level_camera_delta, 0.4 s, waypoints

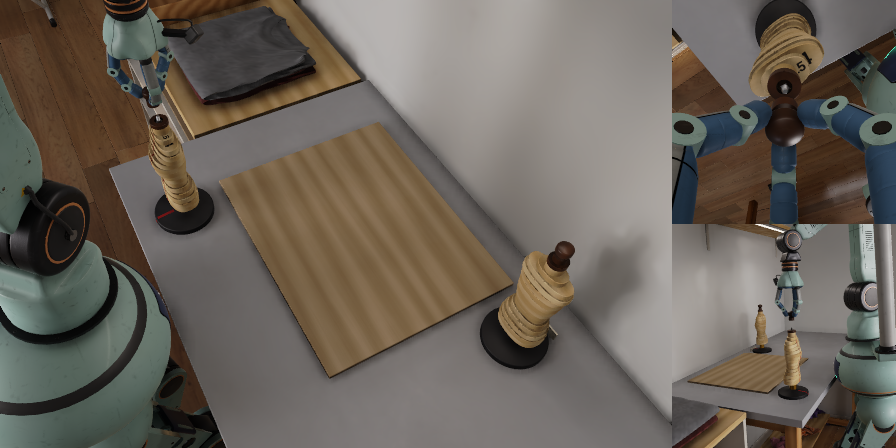R -289 643 756, -2 100 1, -53 0 -85, 20, tips 0 -18 146, 16 9 146, -16 9 146. Base. Camera 961, 2 80 60, 100 -2 0

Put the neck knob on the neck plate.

R499523501500492502485t500508496i489495495m512494494 B500500500
